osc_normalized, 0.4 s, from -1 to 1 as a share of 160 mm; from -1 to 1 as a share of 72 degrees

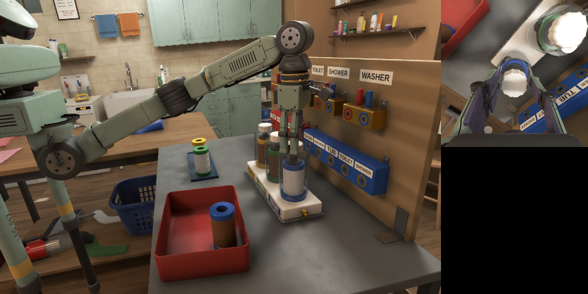R 844 -149 195, 0 0 -100, 68 73 0, 52. Base. Camera 597 -746 435, 9 93 -35, 99 -13 -9

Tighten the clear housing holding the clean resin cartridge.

[-0.001, 0.002, 0.001, 0.000, -0.001, 0.704, 0.14, 0.000, 0.000, 0.000]
